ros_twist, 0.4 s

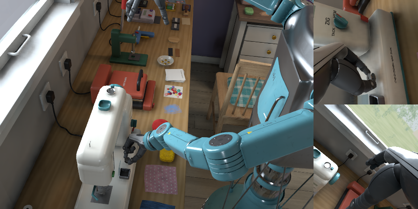R 562 -79 528, 0 0 -100, 100 0 0, 96, tips 15 -12 123, 21 106 124, 4 106 125. L 589 135 86, 39 31 -87, -63 78 0, 6, tips 15 -32 124, 16 -62 125, 7 -44 66. Camera 466 832 1015, 4 -73 -68, -99 -10 6

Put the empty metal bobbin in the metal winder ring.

right_twist: {linear: {x: 0.000, y: 0.000, z: 0.000}, angular: {x: 0.00, y: 0.00, z: 0.00}}
right_gripper: {position: 0.096}
right_thumb: {thumb_x: 0.000, thumb_y: 0.000, thumb_z: 0.000}
right_index: {index_x: 0.000, index_y: 0.000, index_z: 0.000}
right_middle: {middle_x: 0.000, middle_y: 0.000, middle_z: 0.000}
left_twist: {linear: {x: -0.006, y: -0.030, z: 0.165}, angular: {x: 0.00, y: 0.00, z: 0.00}}
left_gripper: {position: 0.000}
left_thumb: {thumb_x: 0.000, thumb_y: 0.000, thumb_z: 0.000}
left_index: {index_x: 0.000, index_y: 0.000, index_z: 0.000}
left_middle: {middle_x: 0.000, middle_y: 0.000, middle_z: -0.006}
